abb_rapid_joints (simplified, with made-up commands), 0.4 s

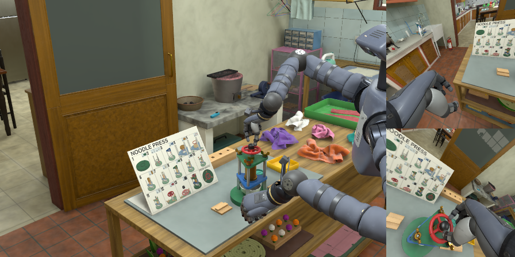R joints 110 31 -114 115 70 -93 128, 511 -162 286, 0 0 -100, 70 -71 0, 18, tips 15 23 125, 15 70 126, 6 44 74, -10 40 66, -21 39 60. L joints -18 73 10 130 58 -52 58, 441 301 234, 7 -42 -91, -99 -17 0, 15, tips 15 -26 124, 15 -68 125, 7 -43 74, -10 -40 66, -22 -39 59. Torso joints 787. Base. Camera 317 1412 978, 25 -89 -37, -97 -26 -3
T_ROB_R: MoveAbsJ [109.7,31.4,-114.0,114.8,70.0,-93.4,127.6], v10, fine, tool0;
T_ROB_R: g_MoveTo 18.4;
T_ROB_R: Set_thumb [14.7,23.4,124.8];
T_ROB_R: Set_index [15.1,70.1,125.6];
T_ROB_R: Set_middle [6.4,43.6,74.1];
T_ROB_R: Set_ring [-9.9,40.2,65.9];
T_ROB_R: Set_little [-21.3,39.2,59.6];
T_ROB_L: MoveAbsJ [-18.4,72.6,10.1,130.4,57.8,-52.4,58.2], v10, fine, tool0;
T_ROB_L: g_MoveTo 15.1;
T_ROB_L: Set_thumb [15.0,-25.6,124.1];
T_ROB_L: Set_index [15.2,-68.0,125.5];
T_ROB_L: Set_middle [6.6,-43.5,73.7];
T_ROB_L: Set_ring [-9.6,-39.9,66.2];
T_ROB_L: Set_little [-21.6,-39.1,59.2];
Set_torso [786.5];
Set_base [0.0,0.0,0.0];

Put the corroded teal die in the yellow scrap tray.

T_ROB_R: MoveAbsJ [111.4,34.9,-113.9,116.9,69.1,-92.2,123.3], v40, fine, tool0;
T_ROB_R: g_MoveTo 36.6;
T_ROB_R: Set_thumb [14.7,8.4,124.6];
T_ROB_R: Set_index [14.4,85.3,125.7];
T_ROB_R: Set_middle [6.4,43.5,73.5];
T_ROB_R: Set_ring [-10.0,40.3,65.4];
T_ROB_R: Set_little [-20.8,39.8,59.6];
T_ROB_L: MoveAbsJ [-18.4,72.6,10.1,130.6,57.6,-52.5,58.3], v10, fine, tool0;
T_ROB_L: g_MoveTo 15.3;
T_ROB_L: Set_thumb [15.3,-26.0,123.9];
T_ROB_L: Set_index [15.3,-67.5,125.3];
T_ROB_L: Set_middle [6.6,-43.5,73.9];
T_ROB_L: Set_ring [-9.7,-39.9,66.1];
T_ROB_L: Set_little [-21.4,-39.1,59.3];
Set_base [-0.1,0.1,0.0];
